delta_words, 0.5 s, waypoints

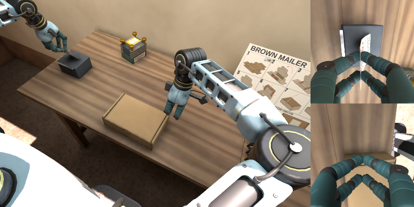R 96 523 342, -8 99 -15, -46 -17 -87, 0, tips 19 -5 130, 19 8 130, -19 6 130, -19 -7 131. L -408 506 675, 14 95 28, 42 -31 86, 0, tips 19 3 131, 19 -8 131, -19 -7 131, -19 3 131. Base. Camera 1512, 4 81 59, 100 -5 0

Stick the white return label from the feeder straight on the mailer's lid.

R right 0 open 1t500503498i500496498m500497499r500503499 L right 49 up 43 near 37 tipaway 3 tipright 2 open 1t500485491i500523487m500522487r500478486 B500500500
